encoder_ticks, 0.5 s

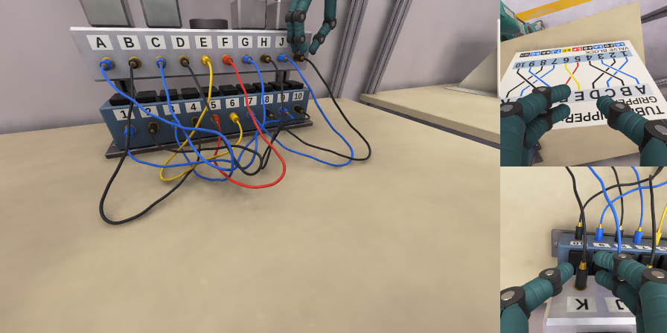R joints 108 62 -98 66 116 -82 -76, 578 -300 190, 2 9 -100, -15 99 8, 21, tips 0 -19 145, 12 18 146, -12 19 147. L joints 86 118 -44 109 122 -115 -84, 264 454 363, -1 1 -100, 30 95 1, 27, tips 0 22 146, 12 -21 147, -12 -21 147. Torso joints 479. Base. Head -20 35. Camera 191 -30 199, 76 -28 -58, -34 -94 0
3280,2755,933,2799,3373,1118,1181,21,0,-19,145,12,18,146,-12,19,147,3024,3388,1545,3289,3435,740,1096,27,0,22,146,12,-21,147,-12,-21,147,479,0,0,2048,1820,2451

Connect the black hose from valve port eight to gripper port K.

3328,2822,942,2925,3365,1090,1272,32,0,-25,146,12,24,146,-12,24,146,3023,3389,1544,3290,3434,741,1096,27,0,22,146,12,-21,146,-12,-22,146,479,0,0,2048,1819,2451
